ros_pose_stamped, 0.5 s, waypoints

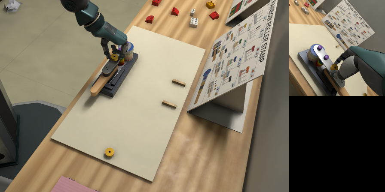R 417 -121 107, 0 0 -100, 93 -36 0, 11, tips 14 28 125, 17 64 125, 7 44 70. Base. Camera 289 -805 763, 22 59 -78, 97 -24 10
pose: {position: {x: 0.4171, y: -0.1214, z: 0.1070}, orientation: {x: -0.824, y: -0.566, z: 0.001, w: 0.002}}
gripper: {position: 0.0112}
thumb: {thumb_x: 0.0140, thumb_y: 0.0278, thumb_z: 0.1247}
index: {index_x: 0.0169, index_y: 0.0636, index_z: 0.1250}
middle: {middle_x: 0.0065, middle_y: 0.0443, middle_z: 0.0700}
base: {forward: 0.0000, left: 0.0000, turn_left: 0.000}

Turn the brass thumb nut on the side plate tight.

pose: {position: {x: 0.4171, y: -0.1213, z: 0.1070}, orientation: {x: -0.824, y: -0.566, z: 0.001, w: 0.002}}
gripper: {position: 0.0172}
thumb: {thumb_x: 0.0098, thumb_y: 0.0250, thumb_z: 0.1247}
index: {index_x: 0.0201, index_y: 0.0680, index_z: 0.1251}
middle: {middle_x: 0.0065, middle_y: 0.0443, middle_z: 0.0692}
base: {forward: 0.0002, left: 0.0000, turn_left: 0.000}
